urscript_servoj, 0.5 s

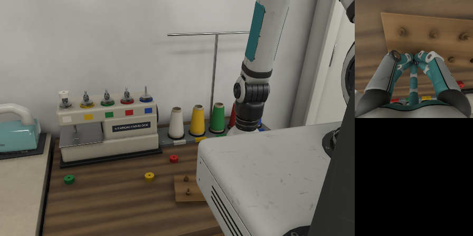R joints 4 42 128 1 10 -33, 434 -25 30, 0 0 -100, 88 47 0, 14, tips 0 -16 146, 15 -5 146, 10 14 147, -8 10 146, -15 -5 146. Torso joints 748. Base. Camera -156 340 524, 86 -26 -44, -28 -96 2
servoj([0.0711, 0.7264, 2.2379, 0.0233, 0.1744, -0.5827])
rq_move(232)
set_thumb([0.000, -0.016, 0.146])
set_index([0.015, -0.005, 0.146])
set_middle([0.010, 0.014, 0.147])
set_ring([-0.008, 0.010, 0.146])
set_little([-0.015, -0.005, 0.146])
set_torso([0.748])
set_base([0.000, 0.000, 0.0000])

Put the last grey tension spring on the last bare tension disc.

servoj([0.1195, 0.7808, 2.0423, 0.0117, 0.3157, -0.6192])
rq_move(254)
set_thumb([0.000, -0.009, 0.142])
set_index([0.002, -0.001, 0.139])
set_middle([0.003, 0.001, 0.140])
set_ring([0.000, 0.004, 0.141])
set_little([-0.004, 0.000, 0.140])
set_base([0.000, 0.000, -0.0001])
